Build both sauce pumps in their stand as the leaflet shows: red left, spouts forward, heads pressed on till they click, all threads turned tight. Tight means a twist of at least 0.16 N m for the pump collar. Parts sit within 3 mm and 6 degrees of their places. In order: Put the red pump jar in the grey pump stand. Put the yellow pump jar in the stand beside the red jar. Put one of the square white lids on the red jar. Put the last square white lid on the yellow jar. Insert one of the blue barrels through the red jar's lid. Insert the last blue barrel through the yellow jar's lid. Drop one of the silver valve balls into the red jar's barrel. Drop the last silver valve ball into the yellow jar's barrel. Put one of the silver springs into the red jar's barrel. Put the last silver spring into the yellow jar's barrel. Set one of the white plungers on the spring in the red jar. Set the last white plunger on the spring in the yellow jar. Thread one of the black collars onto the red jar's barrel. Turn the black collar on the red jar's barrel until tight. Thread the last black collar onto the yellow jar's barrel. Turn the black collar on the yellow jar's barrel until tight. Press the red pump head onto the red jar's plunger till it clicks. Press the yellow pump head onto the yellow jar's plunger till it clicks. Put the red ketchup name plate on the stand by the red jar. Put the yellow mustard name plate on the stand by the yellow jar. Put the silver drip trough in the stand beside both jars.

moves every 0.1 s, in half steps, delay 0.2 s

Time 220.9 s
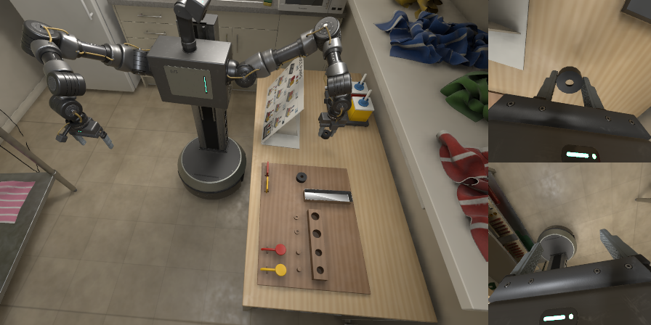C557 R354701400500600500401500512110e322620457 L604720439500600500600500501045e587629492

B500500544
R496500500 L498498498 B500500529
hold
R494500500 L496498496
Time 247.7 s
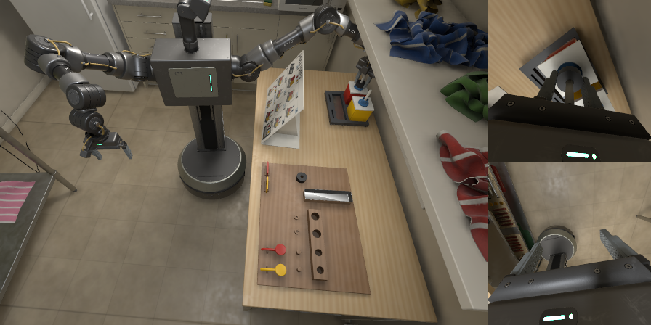C557 R373701387500600500400500496110e335620436 L658704509500600500556500417044e587623511

L500502500500618500500
L500502500500618500500
L500502500500620500500
L500502500500618500500
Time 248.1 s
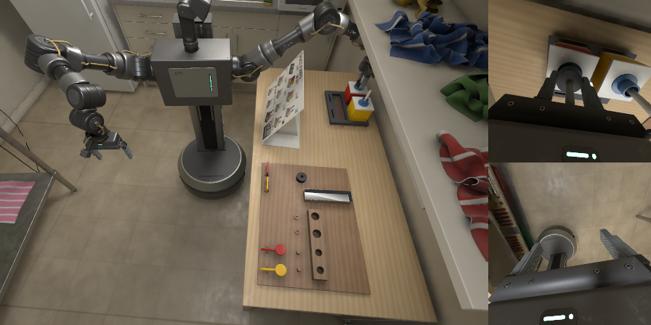C557 R373701387500600500400500496110e335620436 L658704509500600500480500402044e586621508

L500502500500620498500
L500502500500620500500
L500502500500618500500
L502502500500618500500
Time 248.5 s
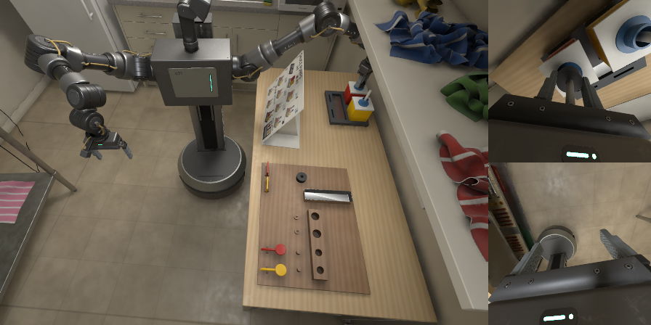C557 R373701387500600500400500496110e335620436 L658704509500600500411500455044e586621504

L502502500500614500500
L500502500500590500500
L500502500500564500500
L500502500498546500500
